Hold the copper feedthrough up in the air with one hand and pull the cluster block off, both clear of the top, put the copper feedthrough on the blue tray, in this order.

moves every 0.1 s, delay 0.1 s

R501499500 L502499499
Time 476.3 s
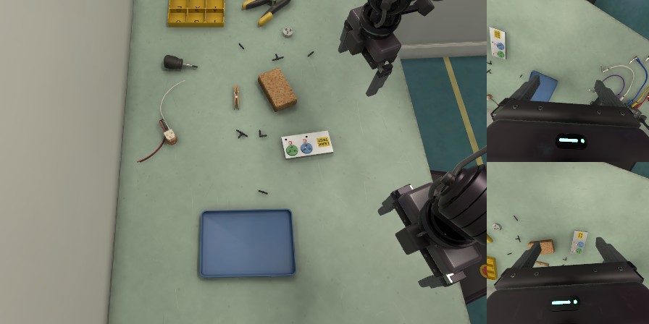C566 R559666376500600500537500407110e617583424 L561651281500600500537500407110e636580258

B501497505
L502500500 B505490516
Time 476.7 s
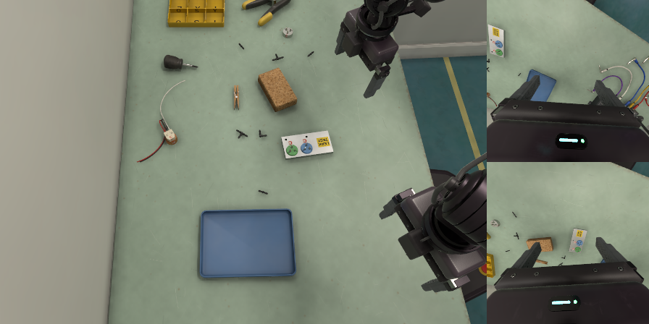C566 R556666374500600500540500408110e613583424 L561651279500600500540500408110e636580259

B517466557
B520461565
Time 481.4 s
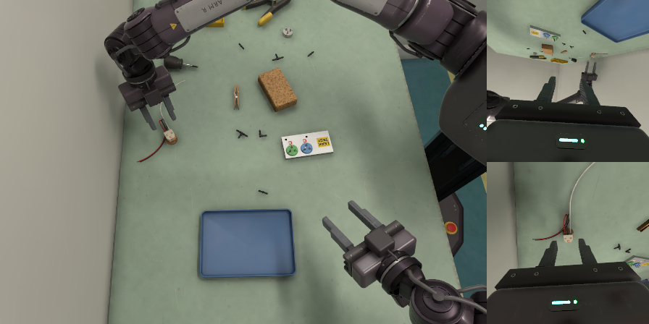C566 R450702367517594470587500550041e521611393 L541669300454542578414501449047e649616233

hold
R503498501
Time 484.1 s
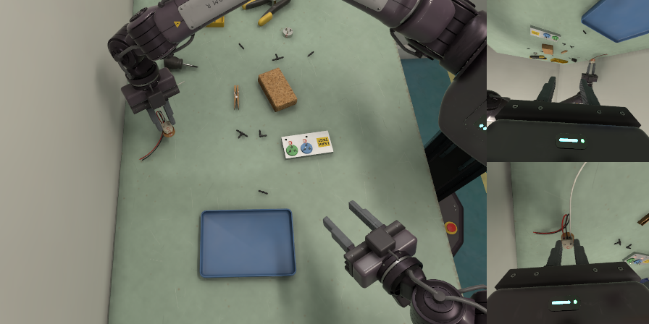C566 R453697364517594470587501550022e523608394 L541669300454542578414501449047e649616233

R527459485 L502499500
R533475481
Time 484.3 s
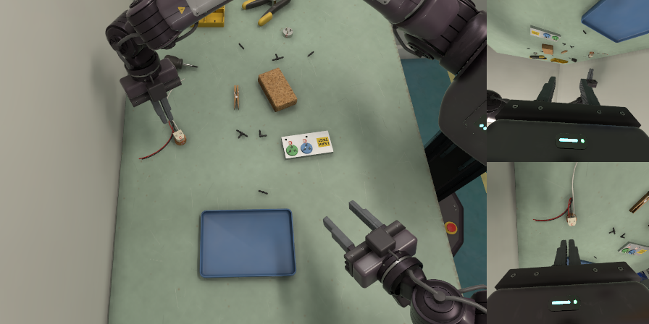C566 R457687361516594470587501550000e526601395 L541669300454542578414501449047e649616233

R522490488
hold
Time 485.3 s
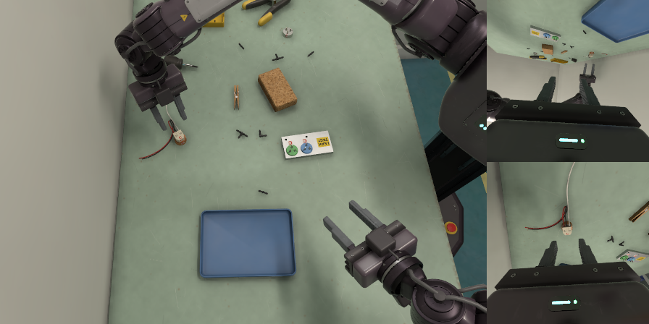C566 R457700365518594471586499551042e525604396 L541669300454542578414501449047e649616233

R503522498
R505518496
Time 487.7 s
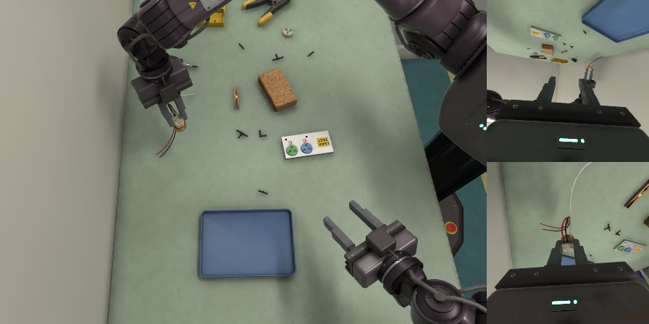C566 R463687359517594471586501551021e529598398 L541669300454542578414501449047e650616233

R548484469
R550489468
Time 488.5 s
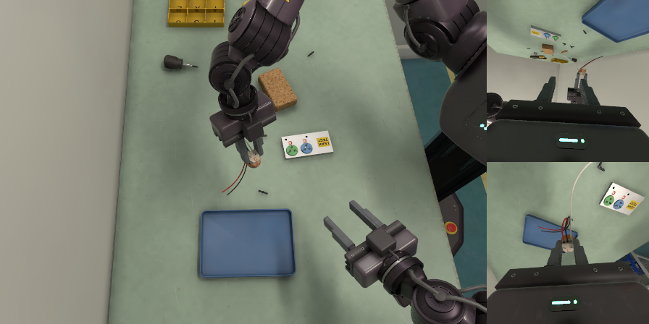C566 R506676331517594471586500552021e542589411 L541669300454542578414501449047e649616233

R543491473e499498496
R538492475e498497493
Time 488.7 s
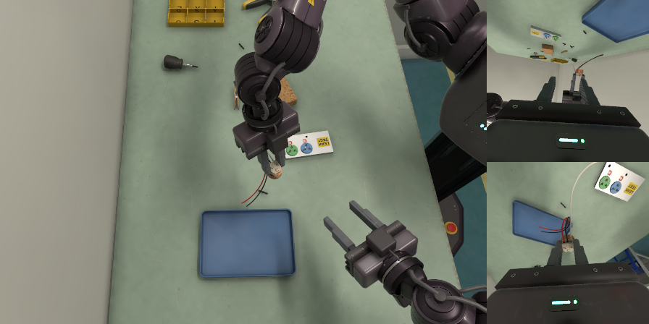C566 R516675324517594471586500552021e542588411 L541669300454542578414501449047e649616233

R534493478e497497491
R530494481499500500500e498496491
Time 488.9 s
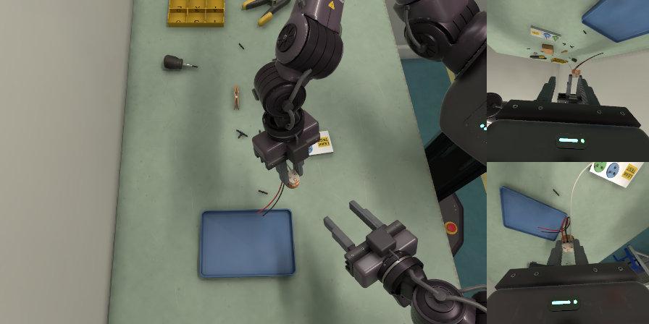C566 R524673318517594471586500552021e542588410 L541669300454542578414501449047e649616233

R526495484
R521496488
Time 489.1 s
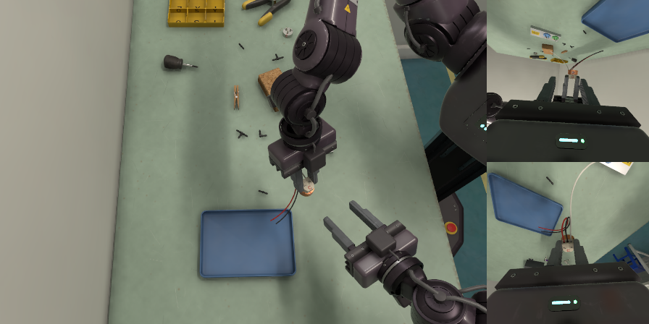C566 R530672314517594471586500551021e542587408 L541669300454542578414501449047e649616233

R514496492
R507498496
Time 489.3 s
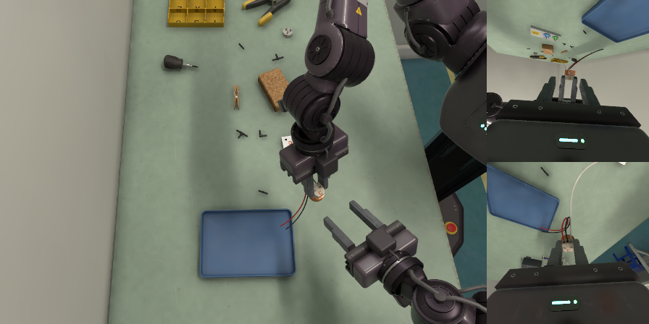C566 R533671312517594470586501551021e542586407 L541669300454542578414501449047e649616233

R503499499
hold
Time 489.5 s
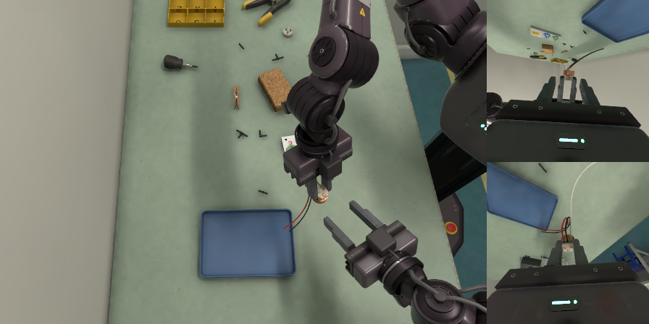C566 R534671311517594470586500551021e541586406 L541669300454542578414501449047e649616233

hold
hold
hold
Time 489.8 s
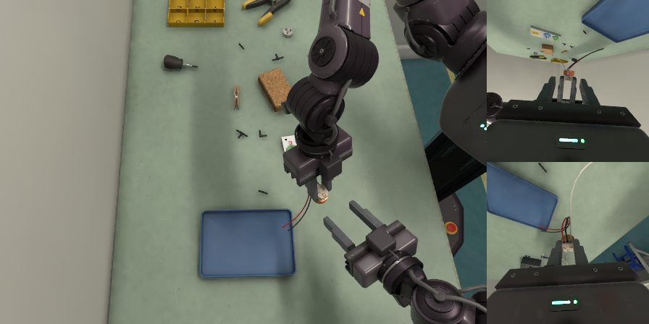C566 R534671311517594470586500552021e541586406 L541669300454542578414501449047e649616233

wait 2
R501500500
hold
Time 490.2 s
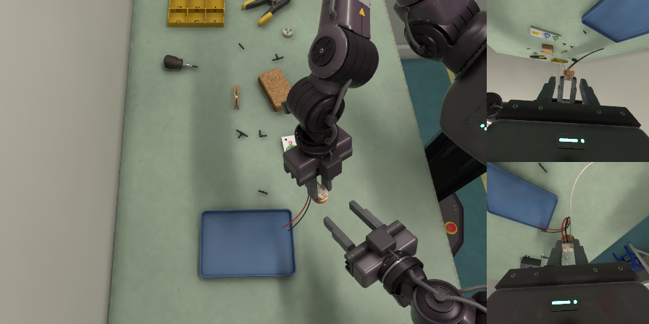C566 R534671311517594470586500552021e541586406 L541669300454542578414501449047e649616233

hold
hold
L496503507
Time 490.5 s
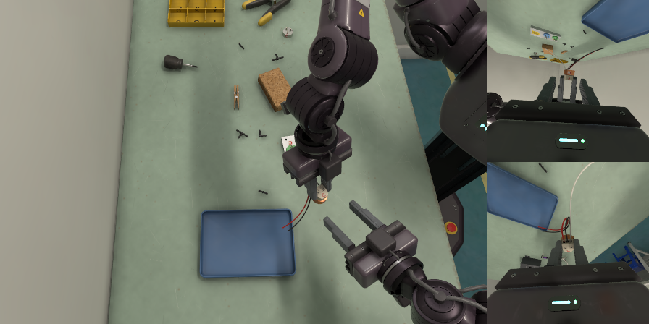C566 R534671311517594470586500552021e541586406 L541669300454542578414501449047e649616233

L491506514500499501500
L490508517
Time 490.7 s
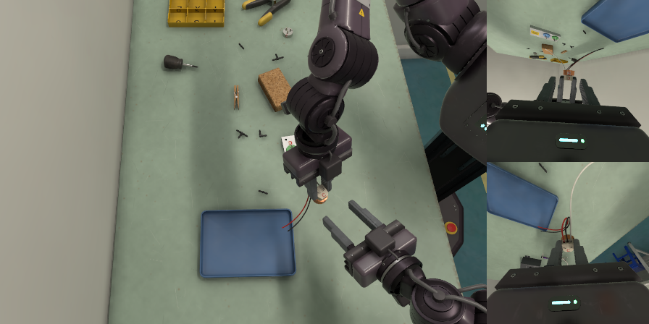C566 R534671311517594470586500552021e541586406 L540669301454542578414501449047e648617233

L491507516
L493506513
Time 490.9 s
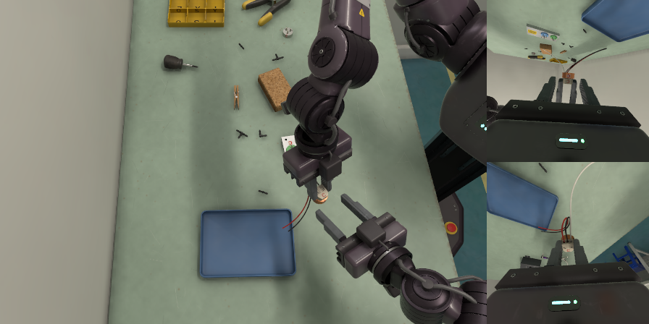C566 R534671311517594470586500552021e541586406 L538671305453542578414500449047e644618234

L495504510
L497503508
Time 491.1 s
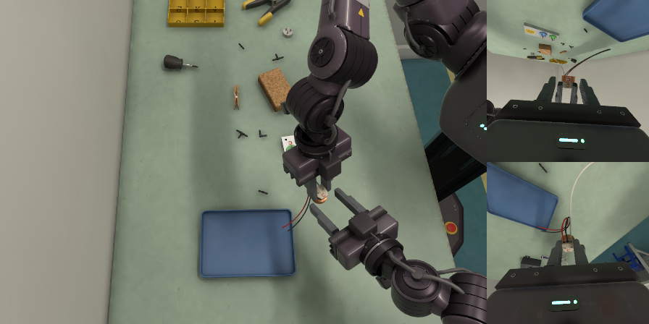C566 R534671311517594470586500552021e541586406 L536673308453542578414500448047e642619235

L499502505
L500501503
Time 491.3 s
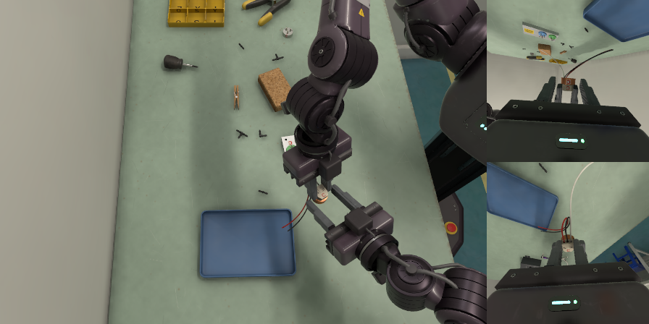C566 R534671311517594470586500552021e541586406 L535674310453542578414500448047e640620236

hold
hold
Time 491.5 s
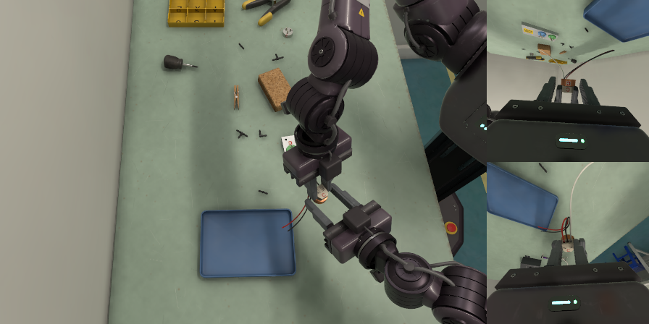C566 R534671311517594470586500552021e541586406 L534674311453542578414500448047e639620236

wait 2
L501500500499500500500
L501501500
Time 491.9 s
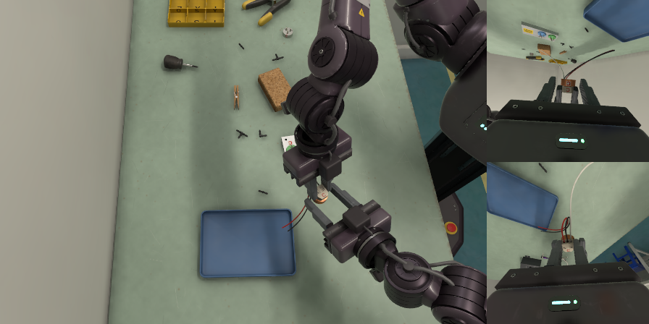C566 R534671311517594470586500552021e541586406 L534674311453542578414500448047e639620236

hold
hold
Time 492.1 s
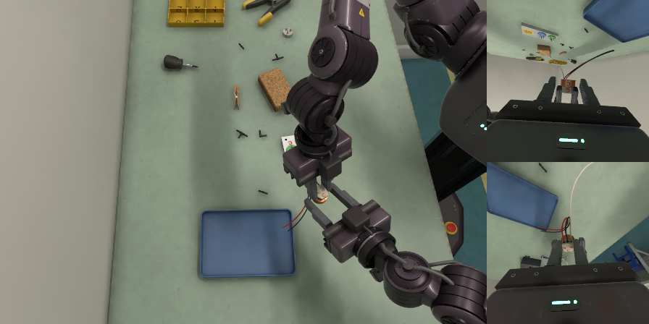C566 R534671311517594470586500552021e541586406 L534675311453543577414500448047e639620236

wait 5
L502499500500500500460
L502499500500500500460
L501499500500500501460
hold
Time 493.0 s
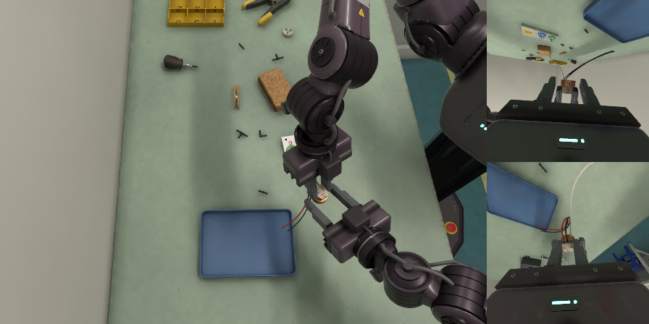C566 R534671311517594470586500552021e541586406 L534675311453543577414500448047e639620236

L501500500500500500460
L502500500500500500471
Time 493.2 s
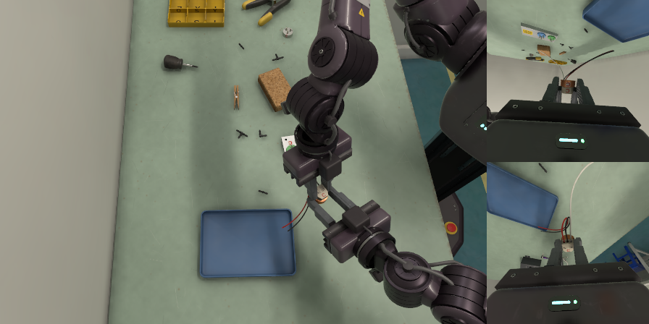C566 R534671311517594470586500552021e541586406 L534675311453542577414499448029e639620236

hold
L502499500
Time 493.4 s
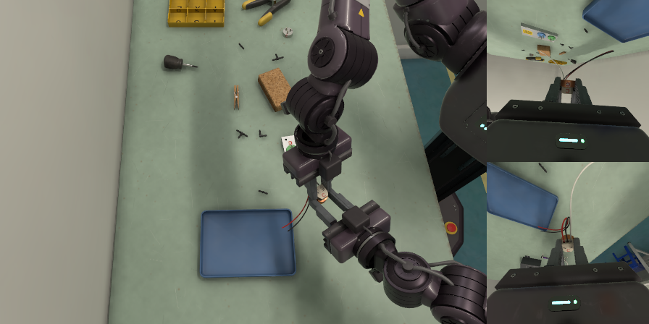C566 R534672311517594470586500552021e541586406 L534675311453542577414499448028e639620236

R501496501
R501493501
R501492500499501502500
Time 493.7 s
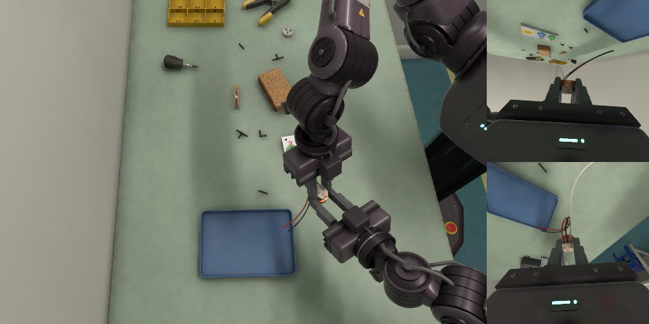C566 R534671311517594470586500552021e541586406 L534675311453542577414499448028e639620236

R501491500496500507500
R502491500498500503500
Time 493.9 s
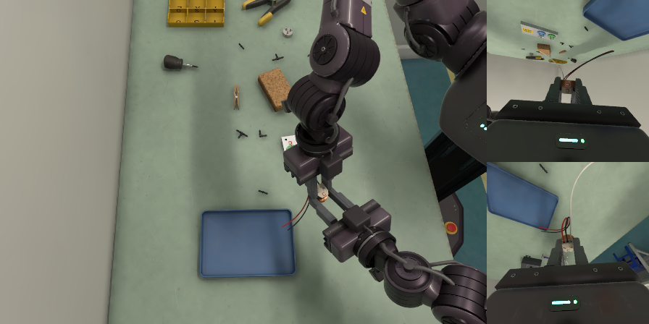C566 R534670311516594470586501551021e542586406 L534674311453542578414499449028e639620236

R502492500505500490500
R501493499504500491500
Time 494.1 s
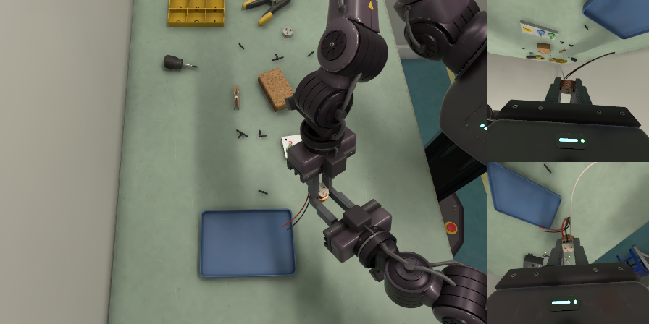C566 R534670311513594469586505551021e543585408 L534673311453541578414498449028e640620236

R500494498495500506500
R502494500494500507500
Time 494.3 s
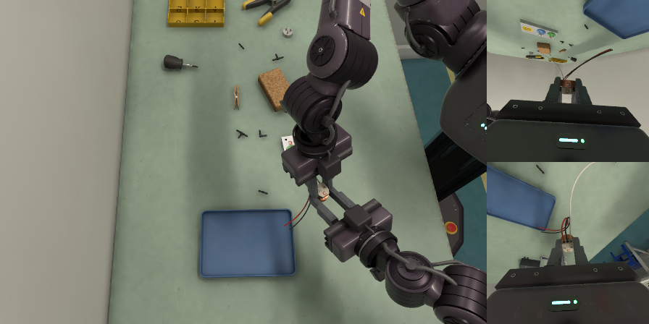C566 R534669311520594473586496551021e542585404 L534673311453541578414499449028e640620236

R503492502503500493500
R501493500504500492500
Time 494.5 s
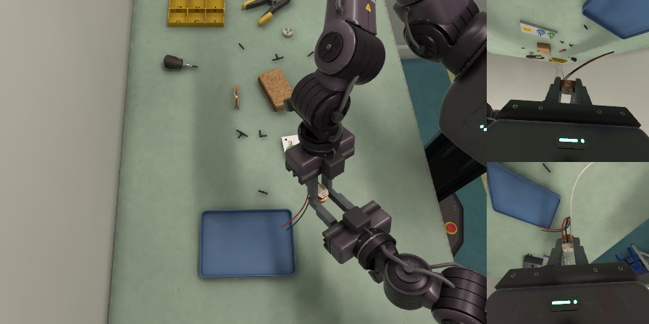C566 R534669311514594469586504551021e543586407 L534673311453541578414499449028e640620236

R500495498495500506500
R501494500494500508500
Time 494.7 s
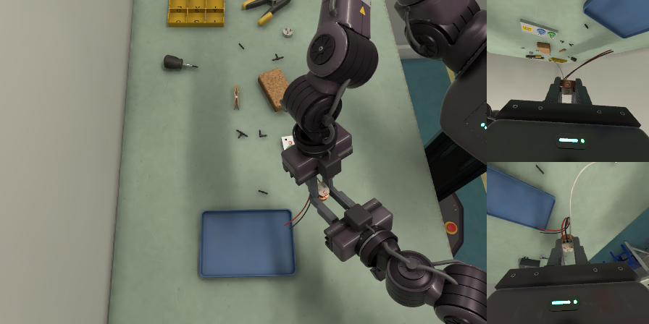C566 R534669311521594473586496551021e542585404 L534673311452541578414498448028e640620236

R503493503503500494500
R502493501504500492500
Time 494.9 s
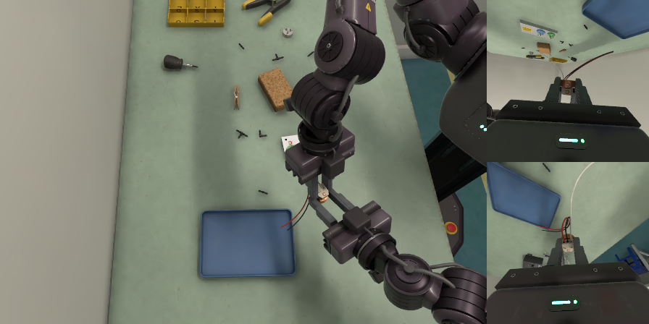C566 R534669311514594469586504551021e543585407 L534673311453541578414498449028e640620236

R500495498495500506500
R501494500494500508500
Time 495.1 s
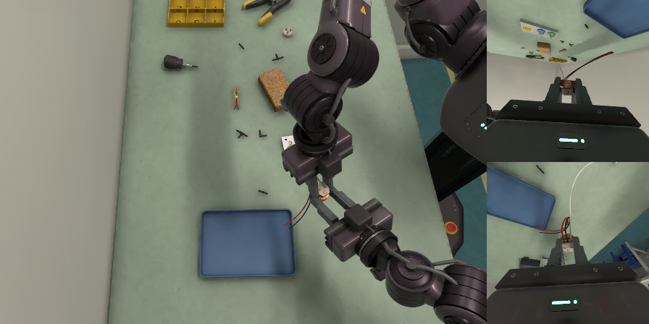C566 R534669311520594473586496551021e542585404 L534673311452541578414498449028e640620236

R503492502503500494500
hold
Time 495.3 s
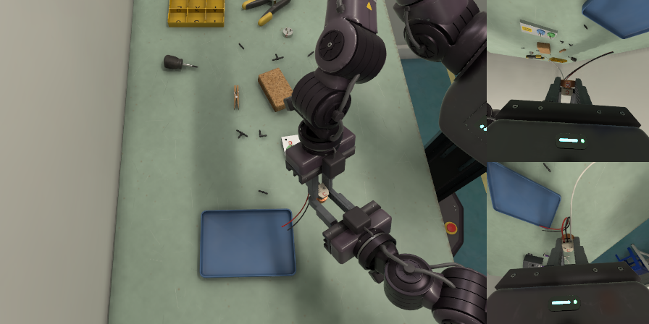C566 R534669311513594469586505551021e543585408 L534673311453541578414498449028e640620236

R500495498495500505500 L501509498
R501494500494500507500
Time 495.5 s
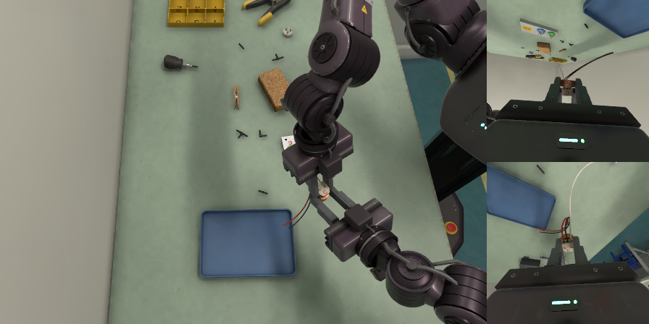C566 R534668311520594473586496551021e542585404 L534673311452541578414498449028e640620236

R503493503503500494500
R502497503507500490500
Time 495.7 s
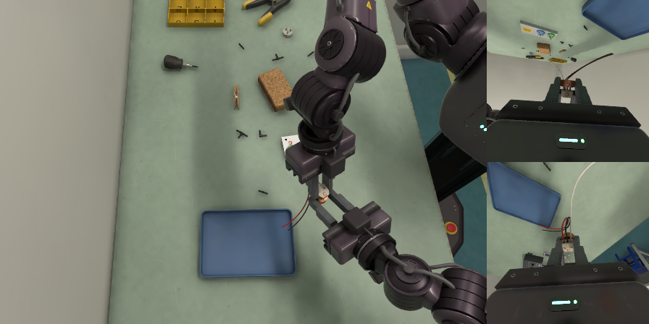C566 R534667310514594468586505551021e543586408 L534675310453542578414499448028e639620236

R501501500501500499500
R501500500497500505500
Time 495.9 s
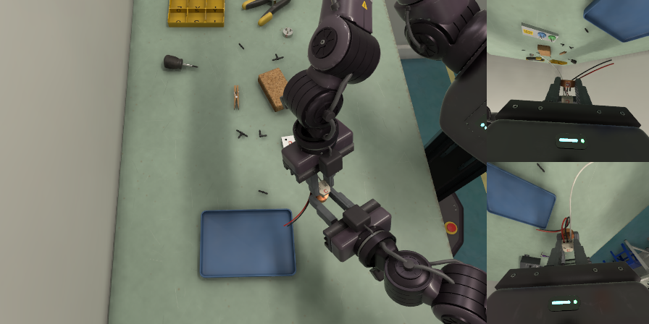C566 R534666311522594473586495551021e542585405 L534675311453543577414499448028e639620236

R502499502498500504500
hold
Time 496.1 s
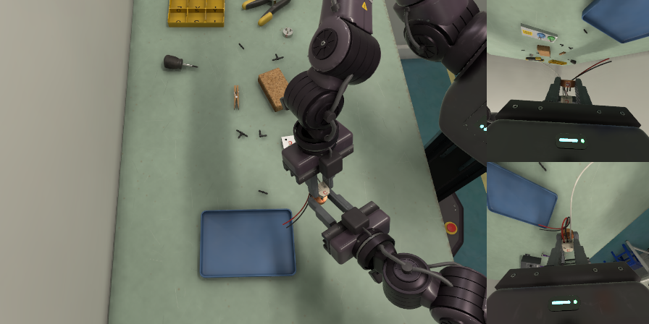C566 R534667311519594471586499551021e543585407 L534675311453543577414499448028e639620236

hold
hold
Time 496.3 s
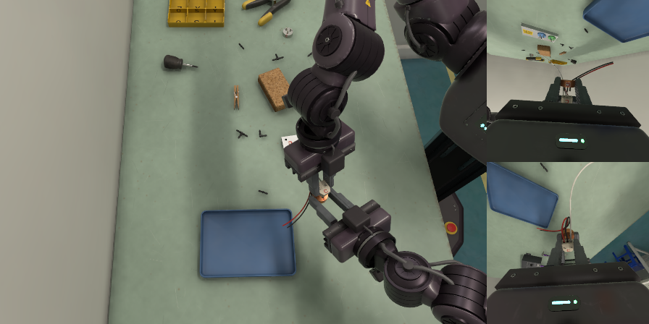C566 R534666311517594470586500551021e543585407 L534675311453543577414499448028e639620236

hold
hold
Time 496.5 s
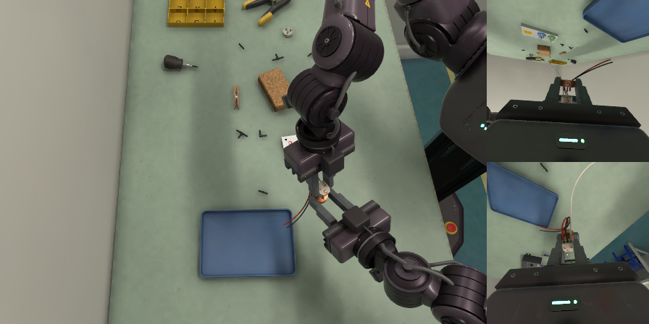C566 R534667311517594471586500551021e543585407 L534675311453543577414499448028e639620236

hold
hold
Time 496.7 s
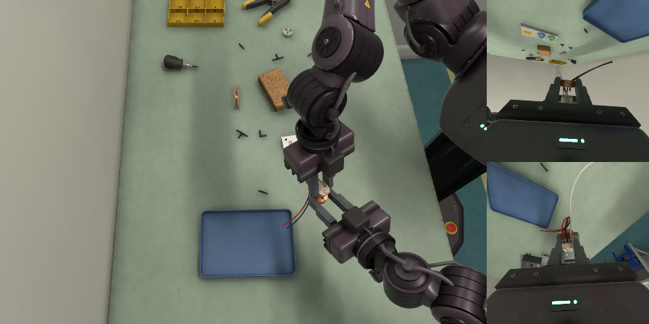C566 R534667311517594471586500551021e543585407 L534675311453543577414499448028e639620236

R496493508 L506500490
R489489517 L510502481e510497496
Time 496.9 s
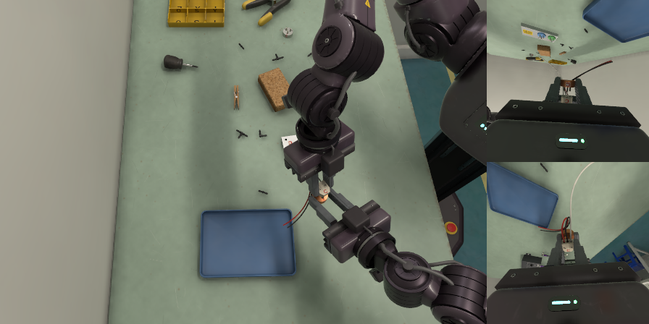C566 R534667311517594471586500551021e543585407 L534675311453543577414499448028e639620236

R479494522 L505504481499497498500e506497498
R469502526 L494506485497493496500e498497502
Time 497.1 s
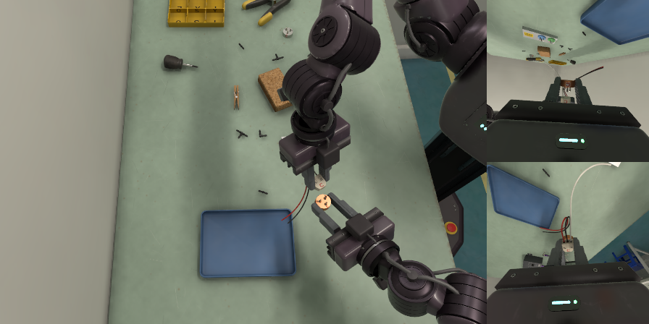C566 R531664315517594470586500551021e544586410 L536676307453543577414499448028e642619235

R461509528 L479508489495489494500
R456514529 L468511492493484492500
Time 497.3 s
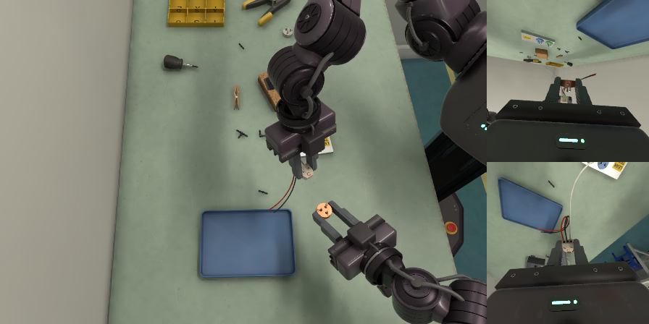C566 R525665320518594470586500551021e545587413 L535677303450545574417501444028e642619235

R455516530e497499496 L460518494491480490500
R456516530 L455524495490479489500
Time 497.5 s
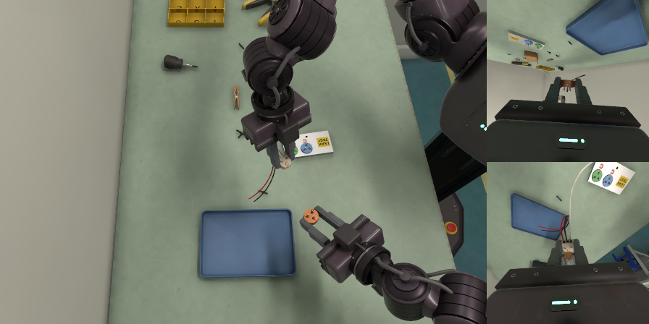C566 R515668327518594470586500552021e545588414 L528680301445552565424503435028e637617238

R456515529 L457527495491479490500
R456515528 L463528495492480491500
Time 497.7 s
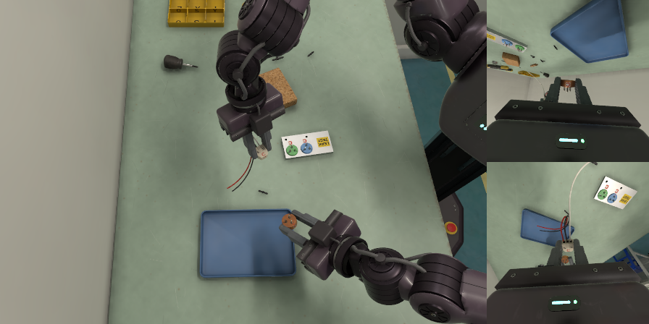C566 R504672334518594470586500551021e544588413 L517685300441562552436503423028e629616244

R456515528 L472526495492483492500
R456515529 L480524496493486493500e473505530
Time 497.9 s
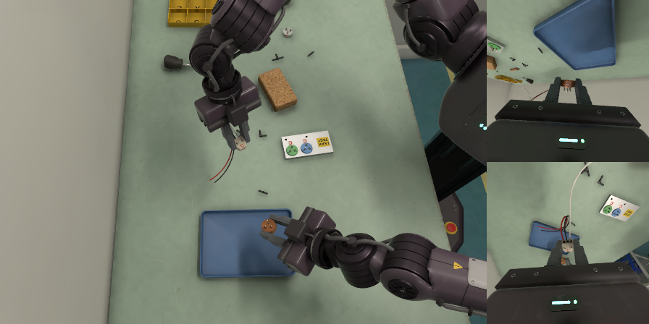C566 R494675340518594470586500552021e542589411 L508692299439569539448503414028e620618251

R457515529 L486524498496491496500
R457515529 L490523499498496498500
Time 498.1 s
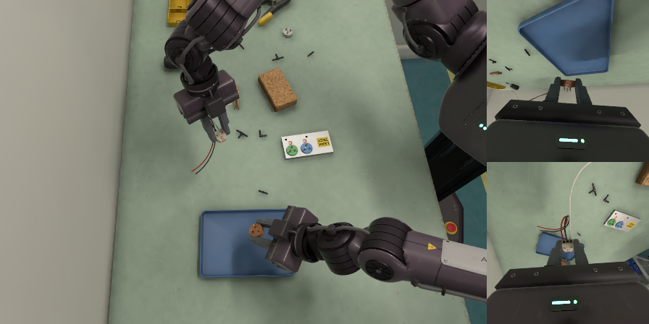C566 R483679347518594470586500552021e539590408 L503697298439574529458501409028e614619257

R458517527 L494524499
R461520525 L497522500
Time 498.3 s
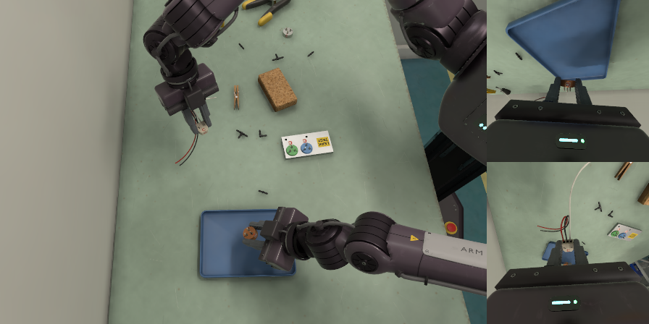C566 R473683354518594470586500552021e535592404 L500703298440576525461500408028e611622260

R470527520 L500519500
R481534514 L502514500
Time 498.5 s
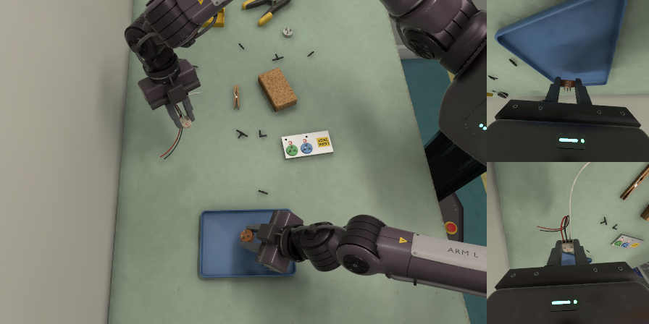C566 R464687359518594471586500552021e530597399 L499708298440576525461500408028e610626262

R491536507 L502509500
R498534502 L502506500
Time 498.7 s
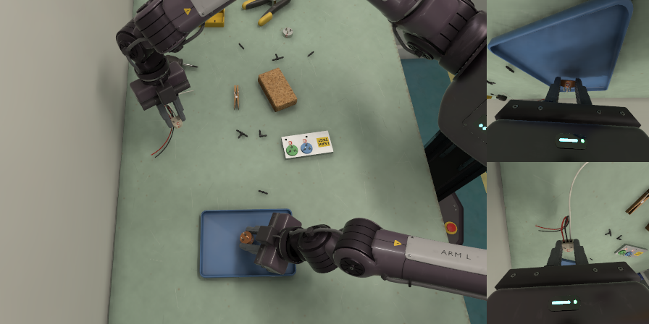C566 R459695363518594471586500552021e526602397 L499712298440576525461500408028e609629262

R502530500 L502503500
R502525500
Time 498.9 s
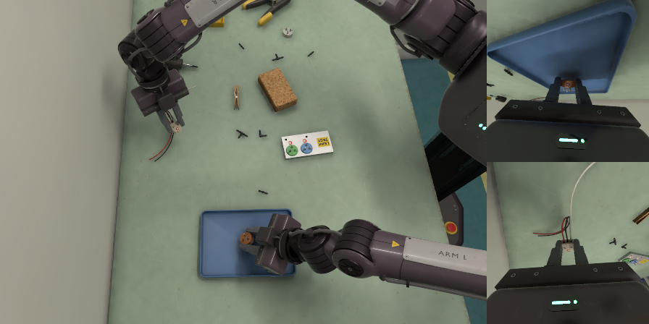C566 R458703363518594471586500552021e524607397 L499713298440576525461500408028e609630262

R502519500
R502515500
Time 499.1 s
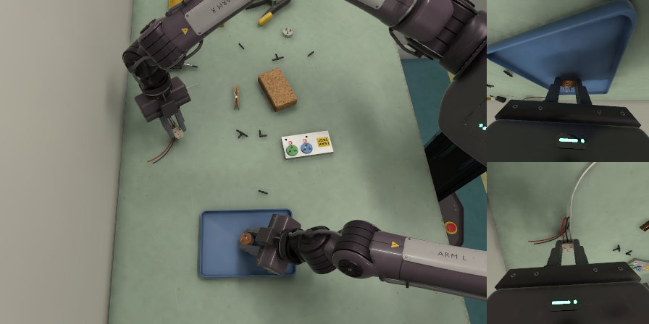C566 R458709364518594471586500552021e523610397 L499714298440576525461500408028e609630262

R502510500
R502506500
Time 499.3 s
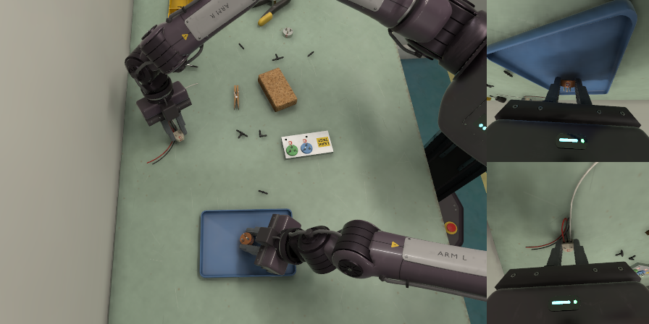C566 R458713363518594471586500552021e522612397 L499714298440576525461500408028e609630262

R502503500
hold
